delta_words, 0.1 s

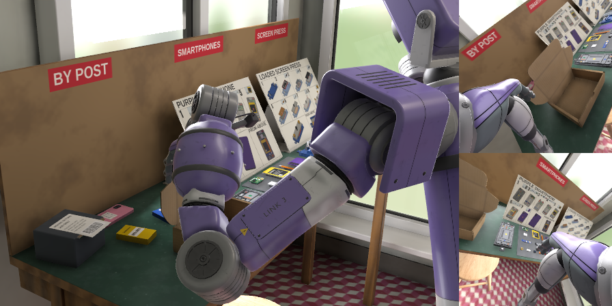R 353 437 1300, 0 100 0, -54 0 84, 96, tips 15 -12 123, 21 106 124, 4 106 125, -13 107 122. L -64 449 1034, 0 100 0, 53 0 -85, 96, tips 15 12 123, 21 -106 124, 4 -106 125, -13 -107 122. Base. Camera 662, 1 34 94, 100 -2 0

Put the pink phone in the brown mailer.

R right 0t500500500i500500500m500500500r500500500 L right 0 B499517481
